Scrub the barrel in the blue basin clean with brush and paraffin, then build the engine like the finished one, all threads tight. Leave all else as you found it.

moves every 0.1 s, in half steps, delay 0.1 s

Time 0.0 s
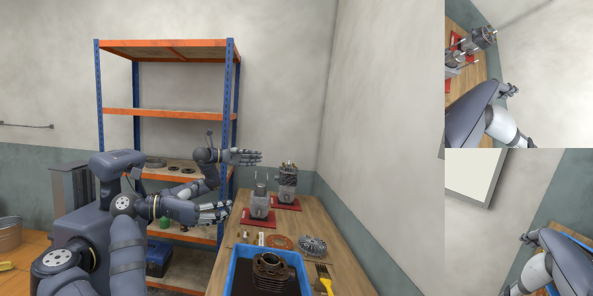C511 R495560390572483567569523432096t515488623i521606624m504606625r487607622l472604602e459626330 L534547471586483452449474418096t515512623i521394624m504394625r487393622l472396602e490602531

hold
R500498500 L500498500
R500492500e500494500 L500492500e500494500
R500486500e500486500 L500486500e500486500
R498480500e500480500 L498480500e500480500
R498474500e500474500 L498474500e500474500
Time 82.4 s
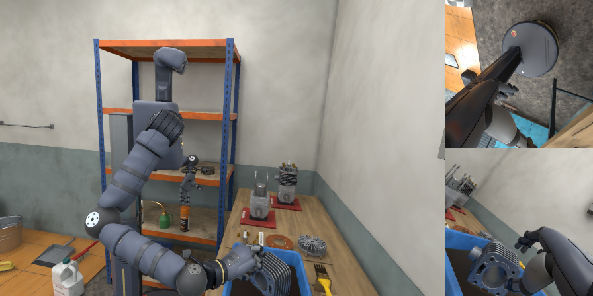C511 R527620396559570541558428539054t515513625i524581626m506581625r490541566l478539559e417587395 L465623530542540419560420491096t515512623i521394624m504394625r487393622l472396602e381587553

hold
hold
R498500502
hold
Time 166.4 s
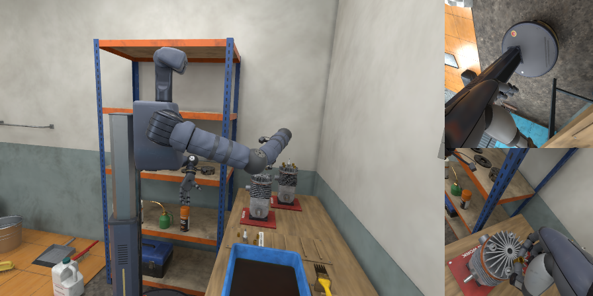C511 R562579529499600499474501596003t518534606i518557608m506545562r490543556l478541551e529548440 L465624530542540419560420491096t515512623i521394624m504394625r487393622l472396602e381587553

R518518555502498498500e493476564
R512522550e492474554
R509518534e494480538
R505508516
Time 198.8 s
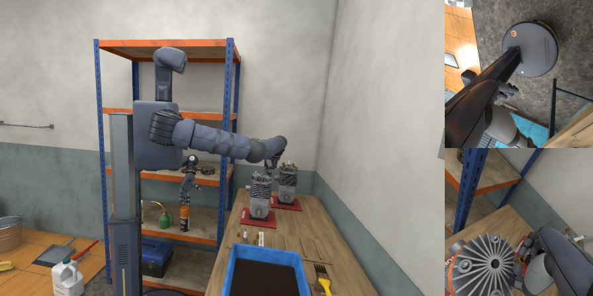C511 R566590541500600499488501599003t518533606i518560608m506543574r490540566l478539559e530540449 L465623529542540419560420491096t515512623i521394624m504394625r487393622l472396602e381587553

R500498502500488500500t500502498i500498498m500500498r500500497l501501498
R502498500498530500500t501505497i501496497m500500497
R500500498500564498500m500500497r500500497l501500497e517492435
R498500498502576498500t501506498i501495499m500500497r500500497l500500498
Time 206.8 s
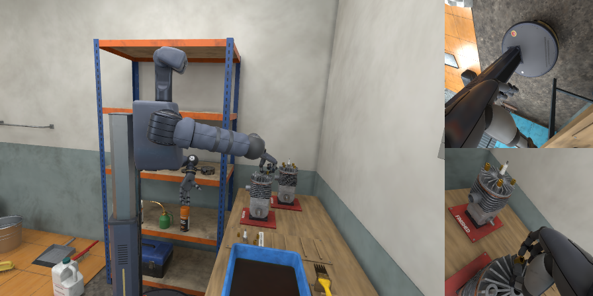C511 R566590540500600500598500519007t517531606i518563607m507544563r490541556l478542551e529538455 L465623529542540419560420491096t515512623i521394624m504394625r487393622l472396602e381587553

Rt500499500m500500506r500499504l500500503
R498496498t500497500i499503500m500499508r500501505l500499504
R498474496t500497500m500500506r500500506
R494452490m500500505l501498504e510470490
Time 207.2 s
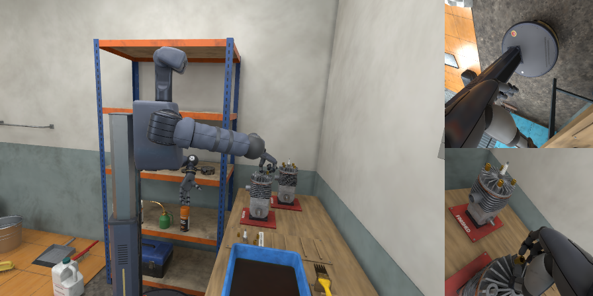C511 R566589540500600500598500519010t517529606i518565607m507543570r490541561l478541555e529538455 L465624530542540419560420491096t515512623i521394624m504394625r487393622l472396602e381587553

R477456471500494500500r500499503
R460474446500486500500r500500502l501499503
R449486426500482500500
R442490414500480502500r500500501
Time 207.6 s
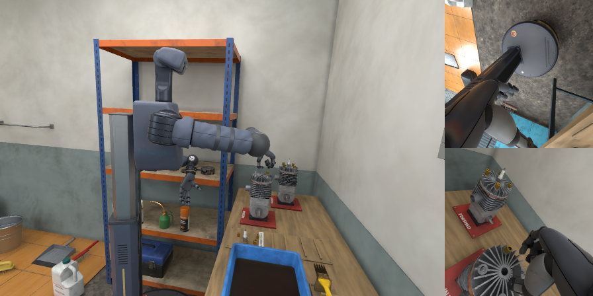C511 R560581532501600500597499526012t518528606i517566607m507543574r490540565l479539558e532534446 L465624530542540419560420492096t515512623i521394624m504394625r487393622l472396602e381587553

R440492412498480502500l500500501
R438494417498478502500e498494404
R441502422498478502500e492496408
R445512426498480502500e486506415
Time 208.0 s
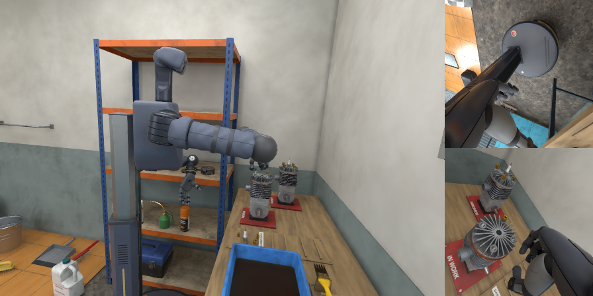C511 R547579513501600500591499540012t518528606i517566607m507543574r490540566l479539559e533533425 L465623530542540419560420491096t515512623i521394624m504394625r487393622l472396602e381587553

R451528434500480502500e481516423
R457542442500480500500e479516427
R464558449500480500500
R468572459500482502500
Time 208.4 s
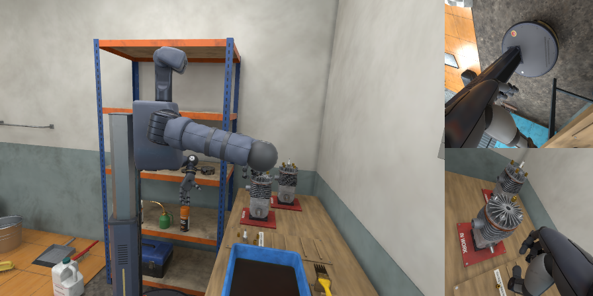C511 R536586499501600500584499554012t518528606i517566607m507543574r490540566l479539560e529536407 L465624529542540419560420491096t515512623i521394624m504394625r487393622l472396602e381587553

R472584465498482502500
R475594469498482500500
R477598471500482500500e470538465
R479598471500482500500e471534467
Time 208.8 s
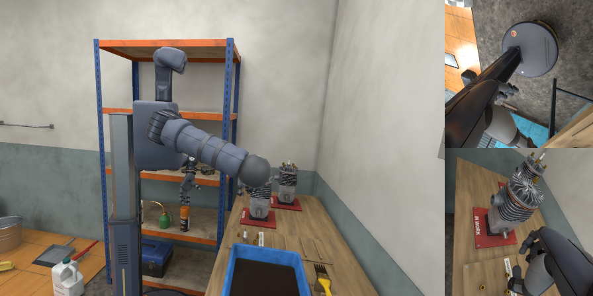C511 R530606492500600499576500565012t518528606i517566607m507543574r490540566l479539560e523545397 L465623530542540419560420491096t515512623i521394624m504394625r487393622l472396602e381587553

R479596471500482500500e471534471
R479594473500482500500e473534477
R483588481500486500500e477534487
R489582486500492500500e480534497
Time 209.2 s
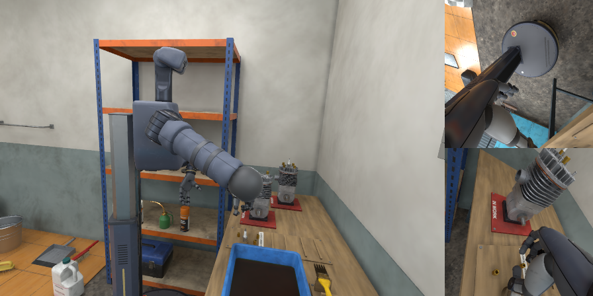C511 R526627486500600499566500575012t518528606i517566607m507543574r490540566l479539560e517552391 L465624529542540419560420491096t515512623i521394624m504394625r487393622l472396602e381587553

R496576494e484534505
R498566498e486534509
R500540500e492520506
R500512500
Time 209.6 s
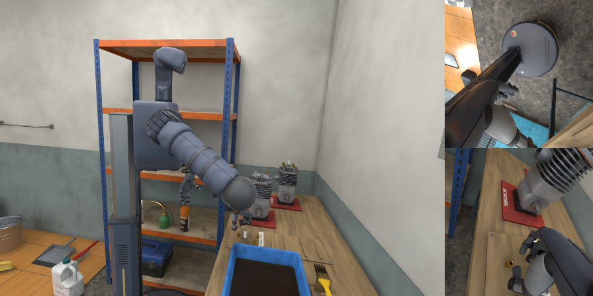C511 R525642485500600499565501576012t518528606i517566607m507543574r490540566l479539560e513560392 L465624530542540419560420491096t515512623i521394624m504394625r487393622l472396602e381587553

hold
hold
R502514500502496500500
R502528500502494500500
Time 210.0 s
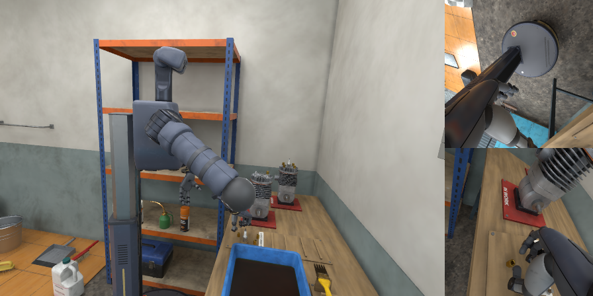C511 R525643485500600500564500576012t518528606i517566607m507543574r490540566l479539560e513561392 L465624530542540419560420491096t515512623i521394624m504394625r487393622l472396602e381587553

R500530500
R500526500500498500500
R500522500
R500520500
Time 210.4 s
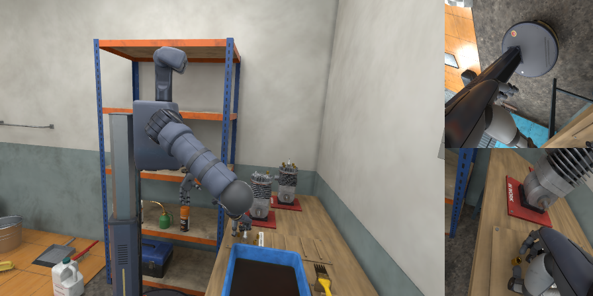C511 R525649485500600500562500578012t518528606i517566607m507543574r490540566l479539560e512563393 L465623530542540419560420491096t515512623i521394624m504394625r487393622l472396602e381587553

R500512502
hold
hold
Rt500504500i500496500
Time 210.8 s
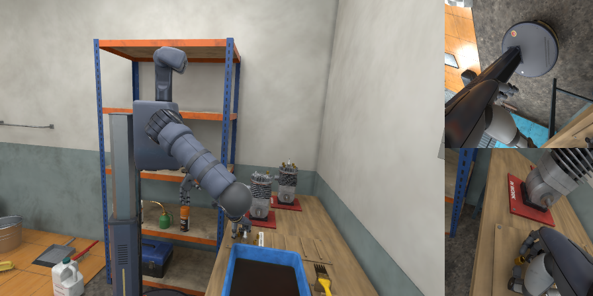C511 R525652485500600500562500578012t518528606i517566607m507543574r490540566l479539560e511565394 L465623530542540419560420491096t515512623i521394624m504394625r487393622l472396602e381587553

Rt500505500
Ri501495500
Ri501495500
Rt500501500i501495500
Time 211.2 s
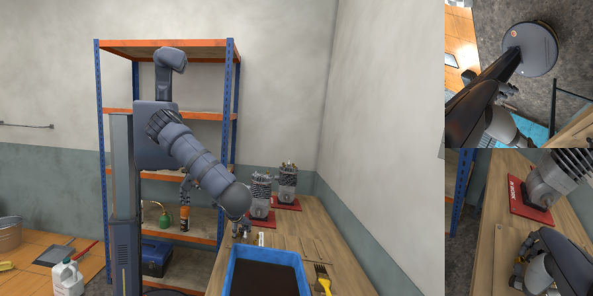C511 R525651485500600500562500578005t518532606i518562608m507543574r490540566l479539560e511565394 L465623530542540419560420491096t515512623i521394624m504394625r487393622l472396602e381587553

Rt500502500i500495500
Rt500501500i499500500
Rt500502499i500498499r500500499l500500499
Rt501505497i501494497m500500497r500500497l500500497
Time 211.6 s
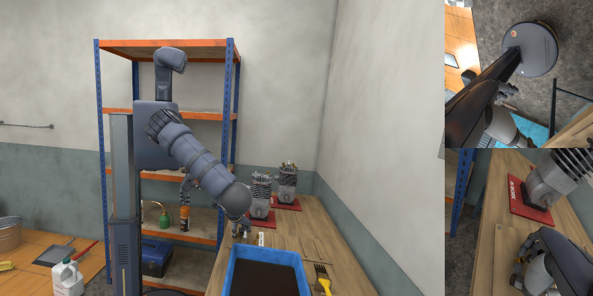C511 R525651485500600500562500578003t517533606i518559608m507543574r490540566l479539560e511565394 L465623530542540419560420491096t515512623i521394624m504394625r487393622l472396602e381587553

Rt501507496i502491495l501500497
Rm500500497r500500497
Rt501509496i502490495m500500497r500500497l501501498
Rm500500497l501500498
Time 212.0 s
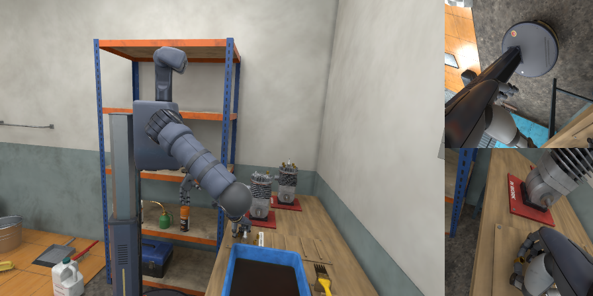C511 R525651485500600500562500578002t518534606i519558608m507544570r490540562l479539556e511565394 L465623530542540419560420491096t515512623i521394624m504394625r487393622l472396602e381587553

Rm500500497r500500497l500500498
Rm500500497l500500498
R500494500m500500497r500501497l500500498
R500466500
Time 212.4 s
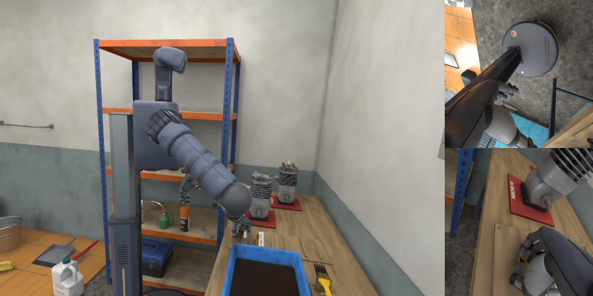C511 R525651485500600500562500578002t518534606i519558608m507544566r490540559l479540554e511565394 L465624530542540419560420491096t515512623i521394624m504394625r487393622l472396602e381587553

R502434500m500501497r500501498l500501498e517462485
R502418500e521452483
R502418500500498500500e519450485
R504420506500490502500r499501499l500501499e522446491
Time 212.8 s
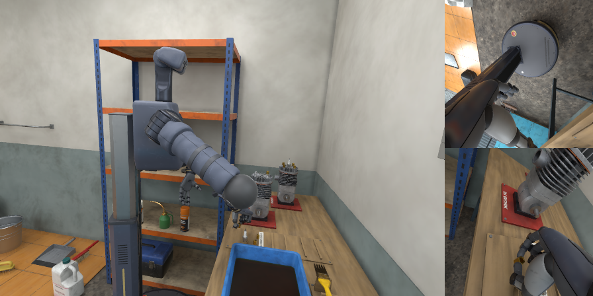C511 R525637485500600500562499578002t518534606i519557608m507545563r490541557l479540551e514558391 L465624529542540419560420491096t515512623i521394624m504394625r487393622l472396602e381587553

R511420512500484502500
R515418519500478500500
R519418523500472500500r500502499l500501500
R519418525500470500500
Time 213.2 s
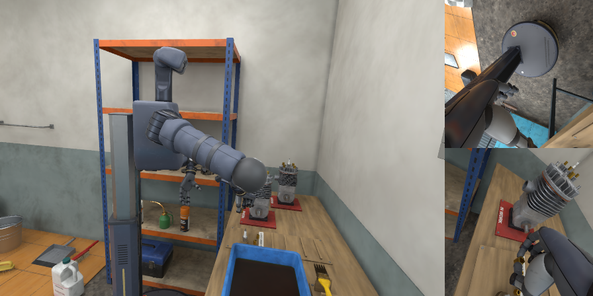C511 R528619488500600501551499586002t518534606i519557608m507545563r490542556l478541551e519546390 L465623529542540419560420491096t515512623i521394624m504394625r487393622l472396602e381587553

R519416525500470500500e529410519
R521414525500468502500e527400527
R523412527500466502500e519404527 Le500506500
R523414533500466500500
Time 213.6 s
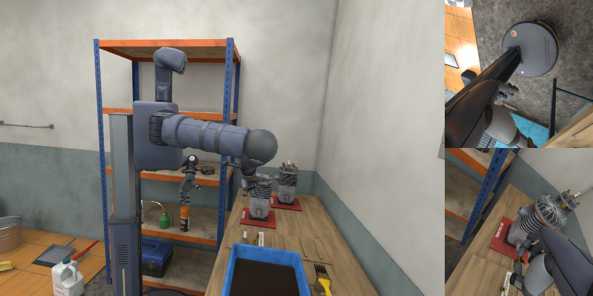C511 R533601493500600500528500596002t518534606i519557608m507545563r490543556l478542551e525526394 L465624529542540419560420491096t515512623i521394624m504394625r487393622l472396602e381587553

R526420537500468500500
R526436541500470502500
R526448545500470502500
R526464551500472500500
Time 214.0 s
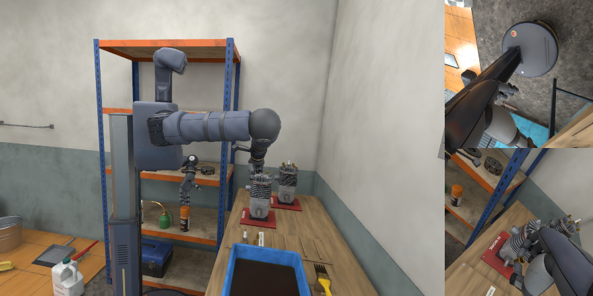C511 R538584502500600500505500600002t518534606i519557608m507545563r490543556l478542551e528513401 L465623530542540419560420491096t515512623i521394624m504394625r487393622l472396602e381588553

R528476557500474500500
R527486561500476500500
R525494563500478500500
R523504559500486500500e513516566
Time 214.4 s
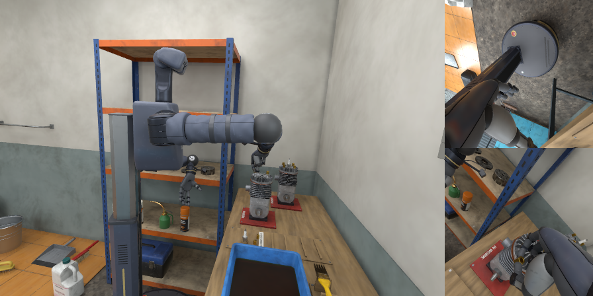C511 R544579515500600500485500599002t518534606i519557608m507545563r490543556l478542551e532516413 L465623530542540419560420491096t515512623i521394624m504394625r487393622l472396602e381588553

R516512553500492500500e509512560
R512520548
R508520540
R505512524
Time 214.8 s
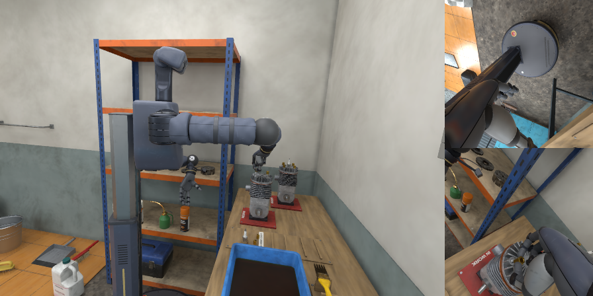C511 R548583526499600500480500598002t518534606i519557608m507545563r490543556l478542551e534520427 L465624530542540419560420492096t515512623i521394624m504394625r487393622l472396602e381587553

hold
hold
hold
hold
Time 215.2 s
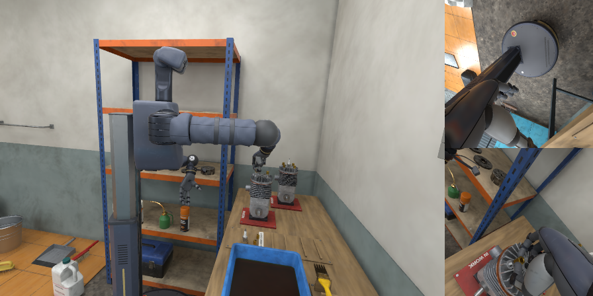C511 R548583528499600500480500598002t518534606i519557608m507545563r490543556l478542551e534521430 L465623530542540419560420492096t515512623i521394624m504394625r487393622l472396602e381587553

R498508500500500498500
R498518502
R498520502
R498516500
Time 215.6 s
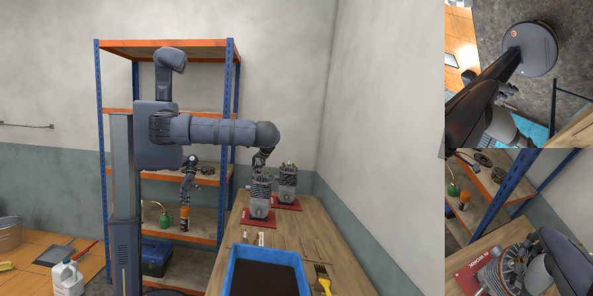C511 R548586528500600500480500598002t518534606i519557608m507545563r490543556l478542551e534522430 L465624530542540419560420492096t515512623i521394624m504394625r487393622l472396602e381587553

R500512500
R500512500
hold
hold
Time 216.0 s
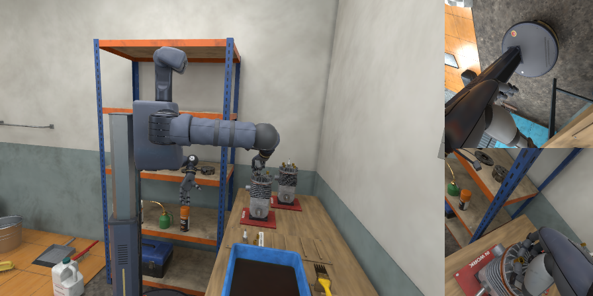C511 R548589528500600500480500598002t518534606i519557608m507545563r490543556l478542551e534524431 L465623530542540419560420491096t515512623i521394624m504394625r487393622l472396602e381587553

R500502500500524500500t500508496e500464498 Le500500502
R502502500500546500500
R502502498500554500500t500507497i501492495e496428506
R500502498500554500500
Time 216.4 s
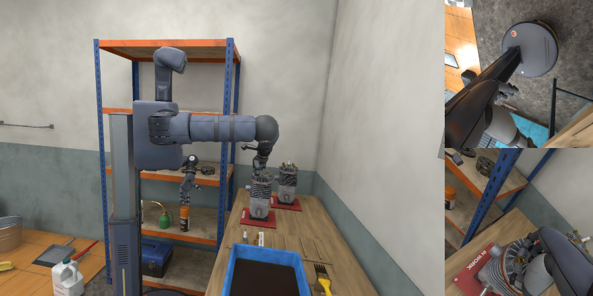C511 R548589528500600500502500600002t518534606i519557608m507545563r490543556l478542551e534518430 L465623529542540419560420491096t515512623i521394624m504394625r487393622l472396602e381587553

R500502498500552500500e491438518
R500502498500550500500i502492496e496480508
R500502498500550502500t500506497e504520496
R498502498500552502500e506540496
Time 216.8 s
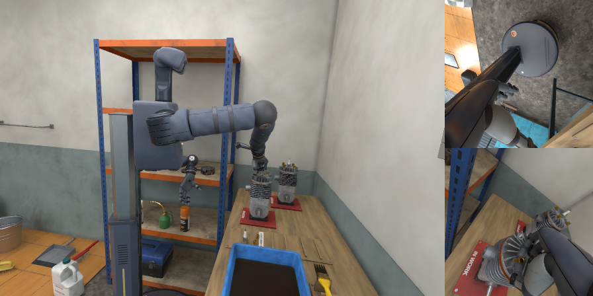C511 R548589528501600500539500592002t518534606i519558608m507545563r490543556l478542551e533506433 L465624530542540419560420492096t515512623i521394624m504394625r487393622l472396602e381587553

R498502498500570500500e508570500
R498502498500592500500
R498500498500606500500
R498500500500610500500
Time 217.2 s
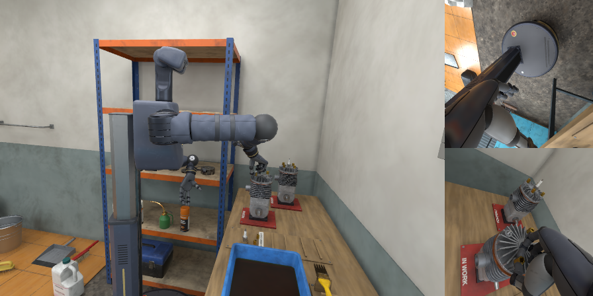C511 R548589528500600501583499555002t518534606i520558608m507545563r490543556l478542551e534517434 L465623529542540419560420491096t515512623i521394624m504394625r487393622l472396602e381587553

R498500500500610500500
R498500500500610502500t501505498i501493496
R498500500498578502500t500502499i500497498
R498502500498532502500t500499500i500501500e491528528
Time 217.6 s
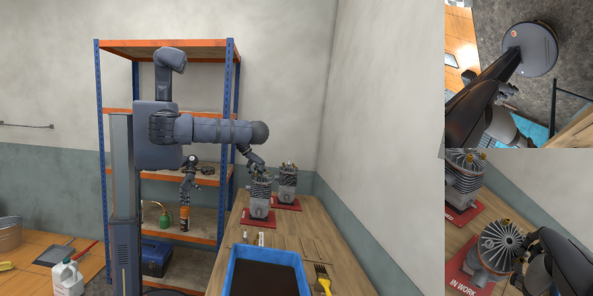C511 R548589528501600501598499479002t517534606i520558608m507545563r490543556l478542551e532524452 L465623529542540419560420491096t515512623i521394624m504394625r487393622l472396602e381587553

R498502500498476502500t500498500i500502500e505524476
R500502498498426502500t501497500i500503500
R500500498500398500500t501496501i500504500
R500498498500392500500t500498500i499505500m500500501r500499501l500500501e514482405
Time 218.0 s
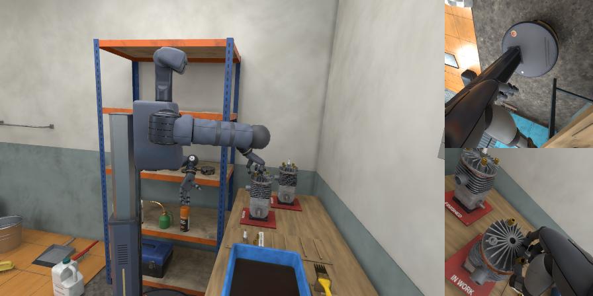C511 R548589528500600500600500508006t517531606i520560608m507545563r490543556l478542551e532527449 L465624530542540419560420492096t515512623i521394624m504394625r487393622l472396602e381587553

R500498500500394502500i499503500m500499505r500498504l501498503
R500500502500398502500m500498507r500499503l501497504e503486430
R500500500500408500500i499500500m500499507r500498506l500499503
R502498500502422500500m499500506r500499504l500499502
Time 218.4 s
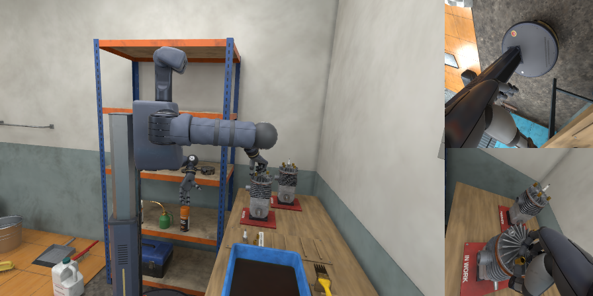C511 R548589528500600499565500576009t517530606i519564608m507543569r490542559l478540554e534524432 L465623530542540419560420491096t515512623i521394624m504394625r487393622l472396602e381587553

R502500500502430502500r500500504l500500502
R502500500500434502500t500505500i500495500m500501503r500500504l501499505
R502498502500436500500
R500498502500434500500
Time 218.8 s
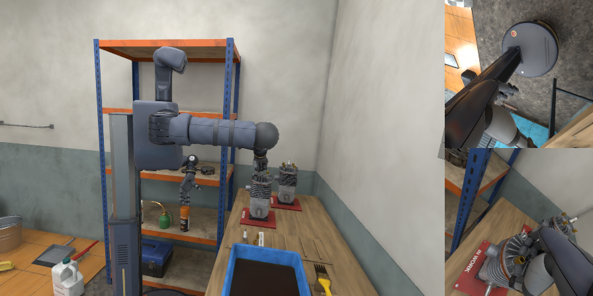C511 R548589528500600499517501598006t517532606i518562608m506544574r490541565l479539558e534523427 L465623529542540419560420491096t515512623i521394624m504394625r487393622l472396602e381587553

R500500502502436500500t500499499i500499499e497554514
R500500502502458500500t501502498i501497498m500500498r500500498l500501498
R498500500500486500500t501505497i501495497m500500497r500500497l501500497
R498498500500522500500i501495497m500500497r500500497l501500497
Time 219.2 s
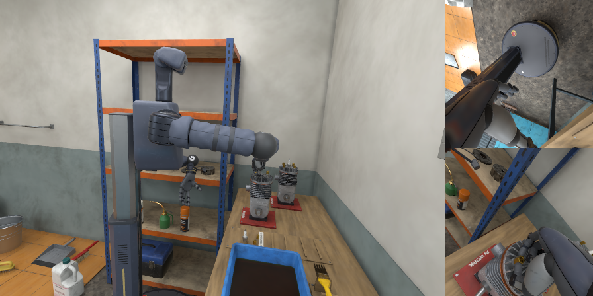C511 R548589528500600500481500598003t518533606i518559607m507544573r490541565l479539559e534532429 L465623530542540419560420491096t515512623i521394624m504394625r487393622l472396602e381587553

R498500500500552500500t500506498i501494498m500500497r500500497l501500497
R498500498500566500500i501494498m500500497r500500497e501478484
R498500498500568500500t500507498m500500497r500500497l500500498
R498500500500570500500t501506497m500500497r500500497l500500498
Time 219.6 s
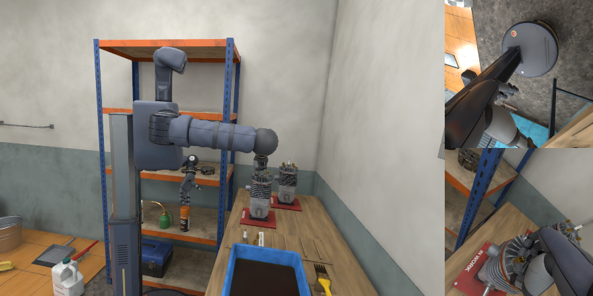C511 R548589528500600500519500598002t517534606i518559608m507544569r490540561l479539555e534528426 L465623529542540419560420491096t515512623i521394624m504394625r487393622l472396602e381587553

R498500500500570500500t501505498m500500497l500500498
R498500500500578500500t501504498i501495498m500500497r500501497l500501498
R496500500498590500500i501496498m500500497
R498500500498598498500t500503499m500501498l500501499
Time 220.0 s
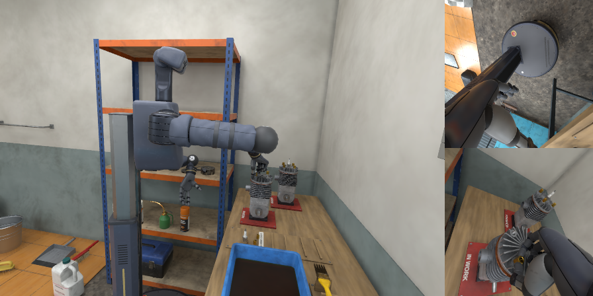C511 R548589528499600500569500573003t518534606i519559608m507544565r490541558l479540553e534527428 L465624529542540419560420491096t515512623i521394624m504394625r487393622l472396602e381587553

R498502502500604498500t500502499i500497498r499502500l500501500e495512578
R498500502500608498500m500500501r499501501
R498500502498610500500i500497499l500500501
R498500502498590500500t500501499i500498499
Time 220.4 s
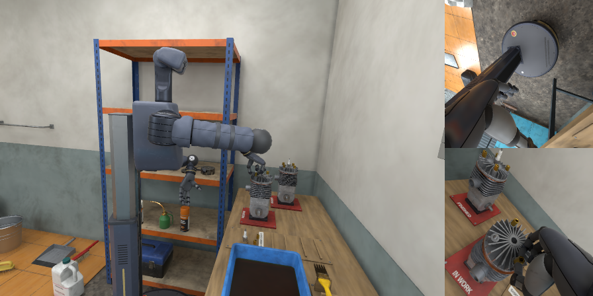C511 R548589528500600501600500502003t517534606i518559608m507545564r490542558l478541552e533530444 L465623529542540419560420491096t515512623i521394624m504394625r487393622l472396602e381587553

R498500502498548498500t500501500i500499500m500500499r500500499l500500499e488504543
R500500500498494500500t500498500i500501500l500500499
R500500498498438500500t500497500i500502500
R502500496500404500500t500495501i500504499e519482419
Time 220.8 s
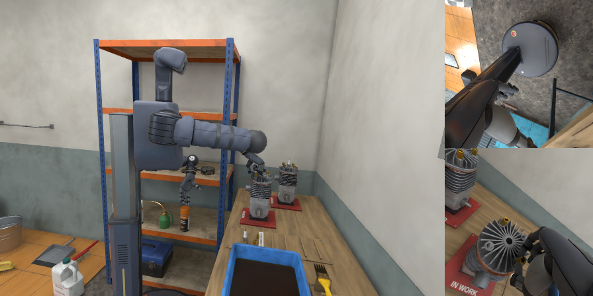C511 R547589528500600500597500477004t517533606i518559608m507544564r490542557l478541552e531532453 L465624530542540419560420492096t515512623i521394624m504394625r487393622l472396602e381587553

R502500498500392500500t500498500
R500500500500392500500i500503500m500500502r500500502l501500501e510480409
R500500500500394500500t501500500m500499506r500499504l500500503
R500498502500400500500m500499507l500499503e502476442
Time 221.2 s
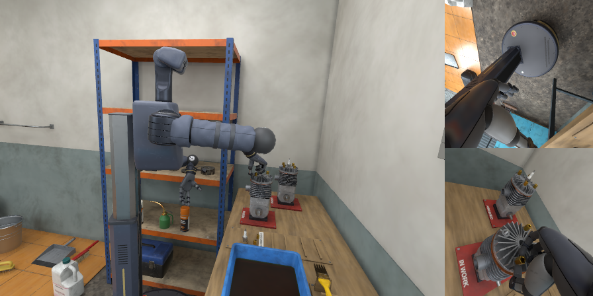C511 R548589528500600499581500559009t517530606i518564607m507544565r490542558l478541553e534528435 L465624529542540419560420491096t515512623i521394624m504394625r487393622l472396602e381587553

R500498500500416500500m500500506
R502498500502428500500m500500504r500500502l501498503e499484478
R502500500502432502500t500505500i500495500m499500503r500499505l501499505 Le500500500
R502500500500432502500
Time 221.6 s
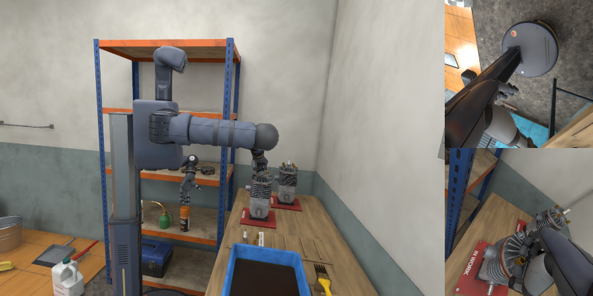C511 R548589528501600499531500595009t517530607i518564608m507543573r490541562l478539557e534524427 L465623530542540419560420492096t515512623i521394624m504394625r487393622l472396602e381586553

R502500502500432500500m500500501
R500498504502434500500t500499499i500499499e497550518
R498500502502456500500t500502498i500497498m500500499r500501499l500500499
R498500500500486500500t501505497i501495497m500500497r500500497l501500497
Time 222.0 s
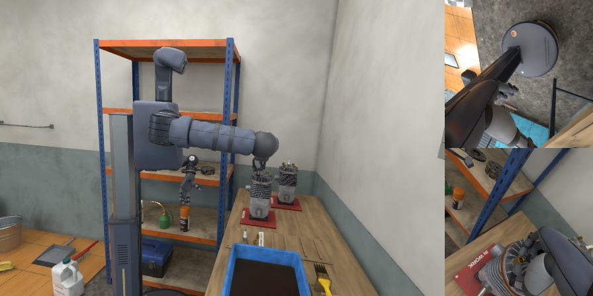C511 R548589528500600500483500599005t517532607i518560607m506543574r490540566l478539560e534531429 L465624529542540419560420491096t515512623i521394624m504394625r487393622l472396602e381587553

R500500500500524500500i501496498r500500497
R500500498498554500500t500503499i500497500m500500497r500500497l501501497e501480480
R498498498500566500500t500502499i500498500m500500497r500500497l501500497e501480484
R498500498500570500500t500503499i500497499m500500497r500500497l500500498
